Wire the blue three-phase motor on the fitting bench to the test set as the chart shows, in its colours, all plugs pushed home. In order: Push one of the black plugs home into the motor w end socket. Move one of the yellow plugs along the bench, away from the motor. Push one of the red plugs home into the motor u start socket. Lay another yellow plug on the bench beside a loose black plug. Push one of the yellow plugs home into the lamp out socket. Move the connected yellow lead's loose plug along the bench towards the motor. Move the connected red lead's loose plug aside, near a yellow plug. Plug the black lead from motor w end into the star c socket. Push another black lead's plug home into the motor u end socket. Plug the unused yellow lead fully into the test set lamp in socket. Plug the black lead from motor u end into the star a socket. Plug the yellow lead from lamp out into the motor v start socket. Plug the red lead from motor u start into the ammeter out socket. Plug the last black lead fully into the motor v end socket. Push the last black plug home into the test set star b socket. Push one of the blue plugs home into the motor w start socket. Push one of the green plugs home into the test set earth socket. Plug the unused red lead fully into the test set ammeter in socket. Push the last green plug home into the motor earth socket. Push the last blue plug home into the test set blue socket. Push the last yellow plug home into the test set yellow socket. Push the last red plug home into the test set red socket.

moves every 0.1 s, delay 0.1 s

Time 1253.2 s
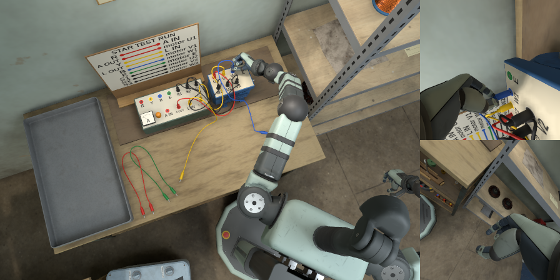C577 R672825280501594467491533594017t513518605i513560606m505536562r492534555e700741218 L522814400424564489518505402000t511465604i513452606m506462554r492464548e561739328

L499511496t503487495
hold
hold
hold
hold
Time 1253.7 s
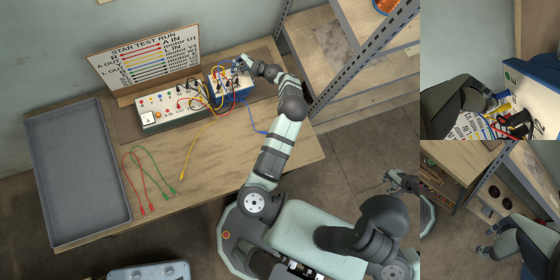C577 R672825280501594467491533594017t513518605i513560606m505536562r492534555e700741218 L522814399424564489518505402000t511464604i513452606m506462553r492464547e561739328

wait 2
L499502498
L499498499
L498498499t502493497i502511496m500500501r500500501
L499498499t501504500i500500499m500501505r500501504
Lt500512501i499492500m499501507
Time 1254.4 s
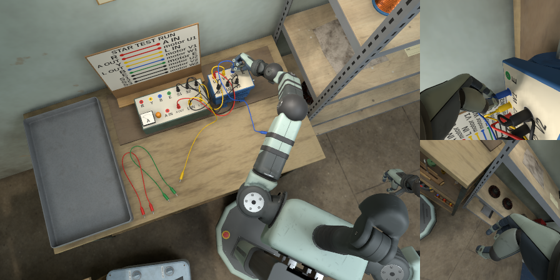C577 R672825280501594467491533594017t513518605i513560606m505536562r492534555e700741218 L522814399425565488518503402000t512465604i513453606m506462553r492464548e561738328

Lt500513501i499490500m499501504r500501505
Li499490499m500500502r500501504
Lt500504500i500496500m500500502r500501504
hold
